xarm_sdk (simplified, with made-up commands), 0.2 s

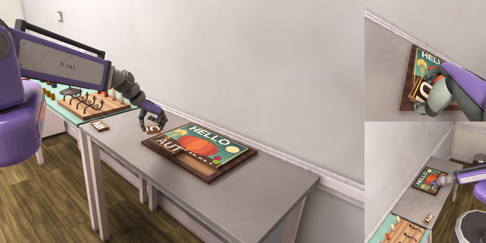R 505 305 808, -1 -1 -100, 100 -6 -1, 52, tips 15 12 122, 24 79 123, 6 80 123, -8 28 64, -17 31 56. Base. Camera 230 -632 1258, 36 84 -40, 92 -39 2
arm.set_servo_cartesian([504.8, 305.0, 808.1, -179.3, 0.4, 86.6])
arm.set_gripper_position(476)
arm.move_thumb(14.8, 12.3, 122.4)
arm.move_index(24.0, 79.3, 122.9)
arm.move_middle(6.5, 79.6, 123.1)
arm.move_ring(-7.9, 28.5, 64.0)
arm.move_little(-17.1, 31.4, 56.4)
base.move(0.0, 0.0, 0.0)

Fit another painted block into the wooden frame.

arm.set_servo_cartesian([526.4, 290.2, 806.4, -179.6, -0.2, 105.1])
arm.set_gripper_position(340)
arm.move_thumb(16.1, 24.4, 121.1)
arm.move_index(22.9, 71.2, 123.0)
arm.move_middle(6.0, 73.4, 121.8)
arm.move_ring(-8.0, 28.5, 62.6)
arm.move_little(-16.7, 31.4, 57.1)
base.move(0.0, 0.1, 0.0)
